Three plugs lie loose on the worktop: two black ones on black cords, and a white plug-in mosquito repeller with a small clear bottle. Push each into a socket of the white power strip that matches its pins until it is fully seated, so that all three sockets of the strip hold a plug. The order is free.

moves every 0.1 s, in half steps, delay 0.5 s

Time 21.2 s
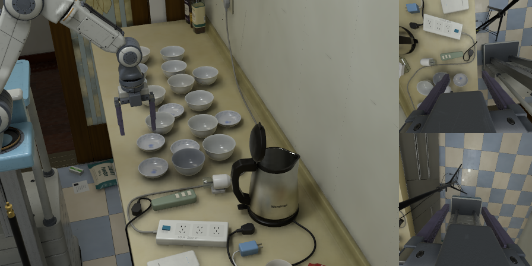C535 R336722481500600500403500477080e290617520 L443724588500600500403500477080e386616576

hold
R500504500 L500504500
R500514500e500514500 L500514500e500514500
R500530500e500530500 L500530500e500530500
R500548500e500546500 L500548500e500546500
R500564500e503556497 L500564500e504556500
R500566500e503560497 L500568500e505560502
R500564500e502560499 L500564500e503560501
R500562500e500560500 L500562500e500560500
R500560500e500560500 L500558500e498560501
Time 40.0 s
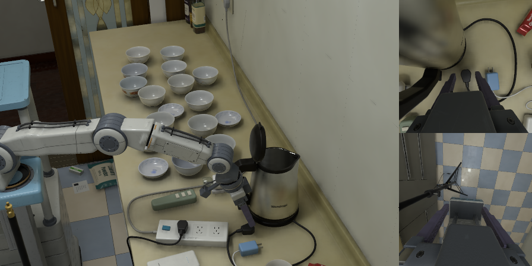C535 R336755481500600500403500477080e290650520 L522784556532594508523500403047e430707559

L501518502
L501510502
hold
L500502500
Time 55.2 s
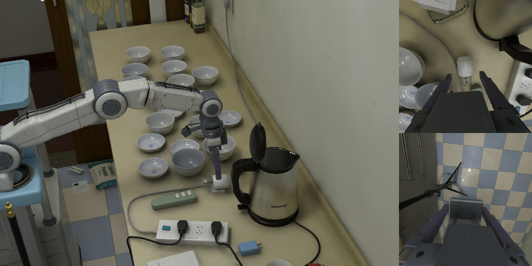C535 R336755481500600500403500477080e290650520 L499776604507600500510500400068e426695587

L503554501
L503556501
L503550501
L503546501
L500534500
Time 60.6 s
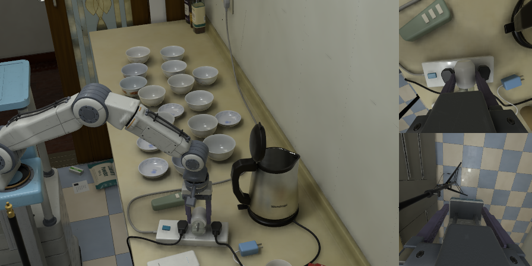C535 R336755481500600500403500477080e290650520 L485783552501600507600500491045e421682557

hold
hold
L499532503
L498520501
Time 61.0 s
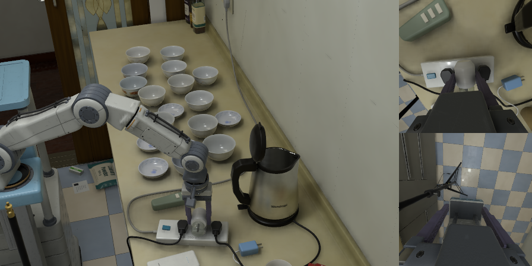C535 R336755481500600500403500477080e290650520 L485783552501600507600500491045e422683557

L498508501
L498500501
L498492501
hold
L498490501
hold
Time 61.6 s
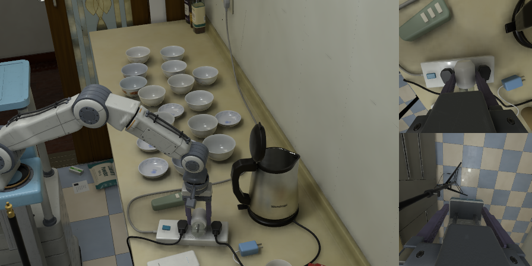C535 R336755481500600500403500477080e290650520 L485783552501600507600500491045e421683557

hold
hold
hold
L502502499
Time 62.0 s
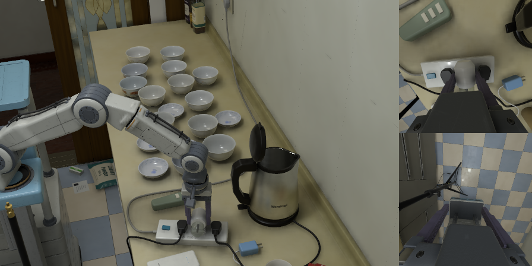C535 R336755481500600500403500477080e290650520 L484783552501600507600500491045e421682557

L500508500
L500510500
hold
hold
hold
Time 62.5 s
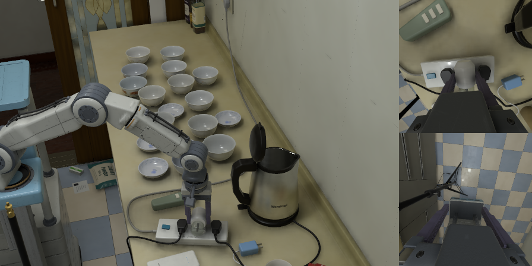C535 R336755481500600500403500477080e290650520 L484782552501600507600500491045e421681557

L500504500500500500536
hold
hold
hold
hold
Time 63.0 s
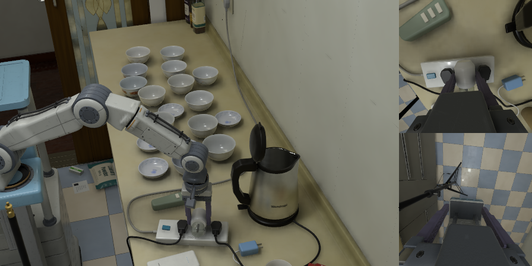C535 R336755481500600500403500477080e290650520 L484783552501600507600500491045e421682557

hold
L500476500
L498452501
L496416501
L488392502
L474378504
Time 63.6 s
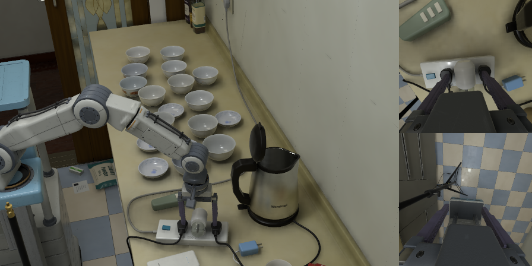C535 R336755481500600500403500477080e290650520 L485784552501600507600500491080e422683557

L457376506
L448392505
L448410505
L457434504
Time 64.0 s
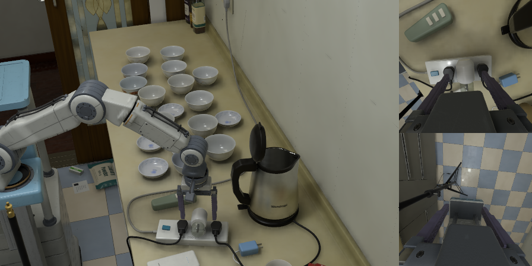C535 R336755481500600500403500477080e290650520 L484773552501600507600500490080e418677558

L469454503
L482474503
hold
hold
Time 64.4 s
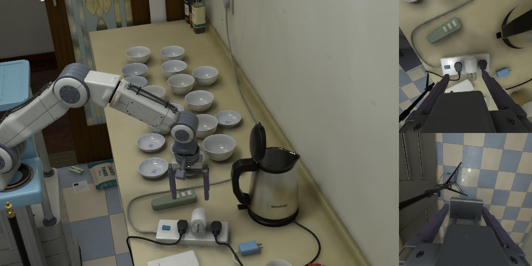C535 R336755481500600500403500477080e290650520 L477756553501600507600500490080e409665559

hold
hold
L500498500
hold
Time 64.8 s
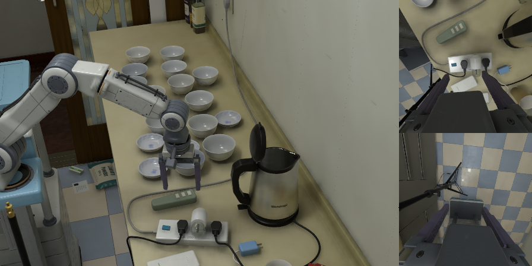C535 R336755481500600500403500477080e290650520 L473750554501600507600500490080e405661560

hold
hold
hold
hold
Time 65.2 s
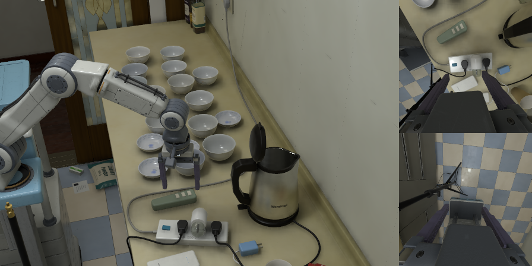C535 R336755481500600500403500477080e290650520 L473750554501600507600500490080e405661560

hold
hold
hold
hold
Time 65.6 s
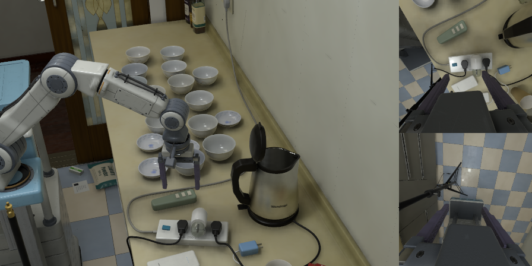C535 R336755481500600500403500477080e290650520 L473750554501600507600500490080e405661560

done
